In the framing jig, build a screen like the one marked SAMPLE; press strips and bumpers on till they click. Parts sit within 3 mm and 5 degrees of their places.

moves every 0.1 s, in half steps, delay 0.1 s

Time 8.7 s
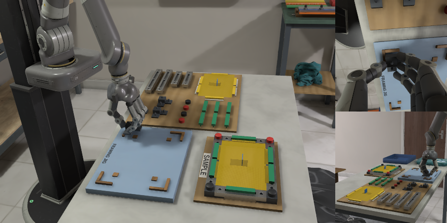C530 R453677542505600499594495467025t500477675i530522677m500525678r470518676e410527583

hold
R500502500
hold
hold
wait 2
R500502500496502502500
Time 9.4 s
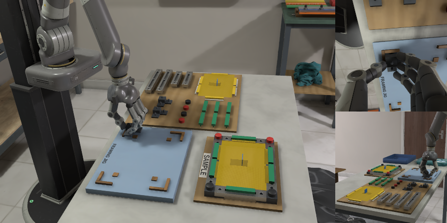C530 R453678542506600498594494467025t500477675i530522677m500525678r470518676e410528583

hold
R500504503
R497506500
R498508499
R500506500
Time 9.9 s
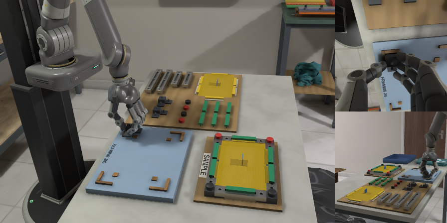C530 R453679542505600497594494467025t500477675i530522677m500525678r470518676e412528583

R500504500t500509498m500490497
R499502502
hold
R499502502
R499504502
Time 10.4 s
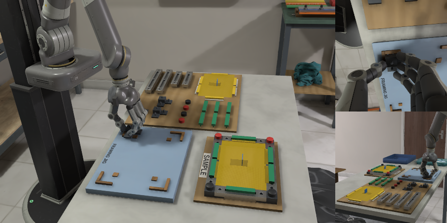C530 R453681543505600497594494467025t500477676i530522677m500525678r470517676e412528583

R499506502
R499506502
R499506502
hold
hold
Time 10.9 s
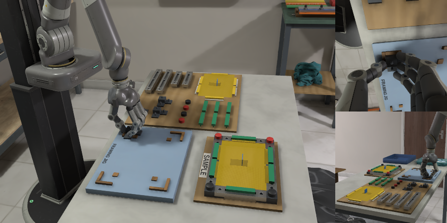C530 R453682543505600497594494467025t500477676i530522677m500525678r470518676e413529582

R500502500t500506498i500496499m500492498
Rt500502499i500499500m500497499
Rt500499500i500501500m500501500r500501500
Rt500498500i500502500m500502500r500502500
R500494500t500497500i500503500m500503500r500504500
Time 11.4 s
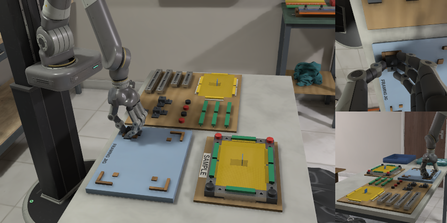C530 R453682543505600497594494467028t500476676i530523678m500527678r470518676e413529582

R500486500t500495500i500504500m500504500r500505500
R500476500t500493500i500505500m500504500r500508501
R500468503t500495500m500501500r500507502
R501464514t500496500i500504500r500507501
R504460529r500505501
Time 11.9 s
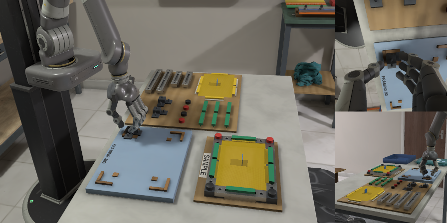C530 R453676543505600497594494467038t500469676i530528678m500531679r470527677e410527585

R505462548502500501500
R505468563
R507478580503500503500
R508488594
R510502601503500503500
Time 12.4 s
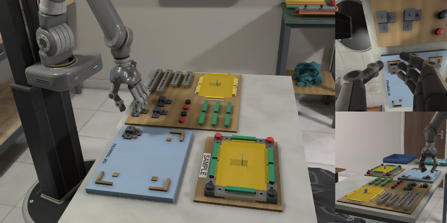C530 R454668561504600498594496466039t500468676i530531678m500530678r470530678e402522596

R510514598
R507524586503498503500
R506528572
R504528552
R504524537
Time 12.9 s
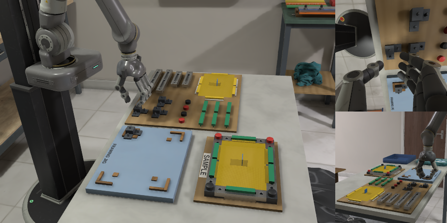C530 R456673584502600499594498467039t500468676i530531678m500530678r470530678e403521603

R500516518
R501512506
hold
R501502498
hold
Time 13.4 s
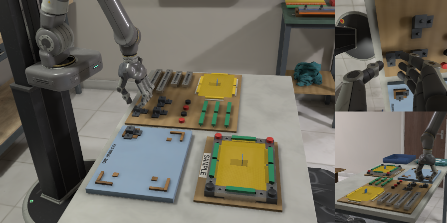C530 R457677588502600499594498467039t500468676i530531678m500530678r470530678e407522603

hold
R498506499
R498514499
R498518499
R500520500
R500520500
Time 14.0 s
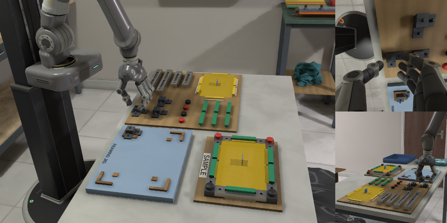C530 R457679588502600499594498467039t500468676i530531678m500530678r470530678e410523601

R500520500t500504500i500497500m500495499r500496500
R500516500t500511500i500489500m500494499r500489500
R500512500m500494500
R500508500t500505500i500496500m500495500r500495500
R500504500m500500501r500501500
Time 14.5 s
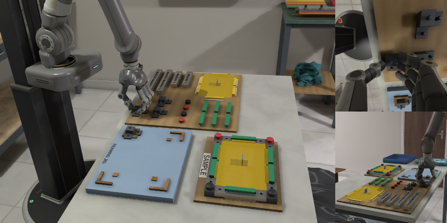C530 R457684588502600500594498467028t500475676i530523678m500526678r470522678e415526600

Rt500504498i500499499m500497499r500500499
Rt500509497i500496499m500495498r500497499
R501502498t500512496i500495499m500493498r500495499
Rt500511496m500493498r500496499
Ri500495499m500492498r500497500
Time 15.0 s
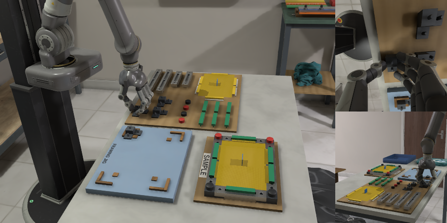C530 R457685588502600500594498467026t500477675i530522678m500526678r470518677e416526600

R500500500r500498500
hold
R500494500t500510497
R500486500
R500476500
R500468497500498500500
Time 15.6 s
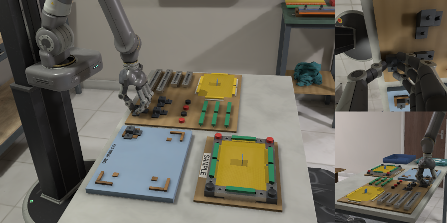C530 R457683588502600499594497467025t500477675i530522678m500526678r470516677e414525600

R499460486500492500500
R496454471500484500500
R494454454500476500500
R491456438500468500500
R489460421500458500500
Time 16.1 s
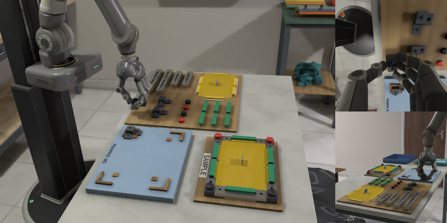C530 R456672582503600500598497478025t500478675i530522678m500526679r470516677e402521602

R489466406500452500500
R486476393500450500500
R486484385498450499500
R485490382498450499500t500509497i500494498m500490497
R485494382498450499500
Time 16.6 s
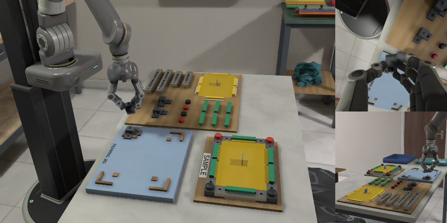C530 R453664555504600501597496522025t500478675i530522678m500526679r470516677e398521595

R487498381500450500500
R485500382500450500500
R485502382498450499500
R485506382498448499500
R485514382498448499500
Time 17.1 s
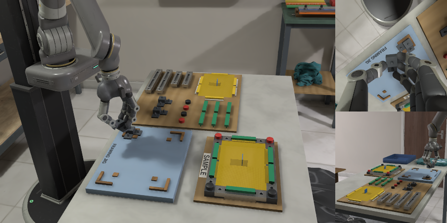C530 R448663522504600504576495565025t500478675i530522678m500526678r470516677e402527577

R485522382498452499500
R486526391498458499500
R489530403498462499500
R490534417498472499500
R493534432498482499500e509544451
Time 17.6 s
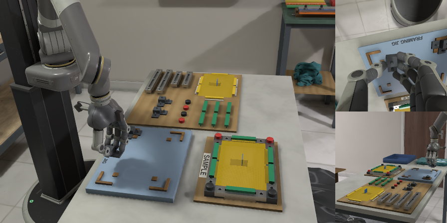C530 R444669491502600506541494591025t500478675i530522678m500526678r470516677e403540555

R494528451498490499500
R497522466
R497516482
R499510494
R500506503
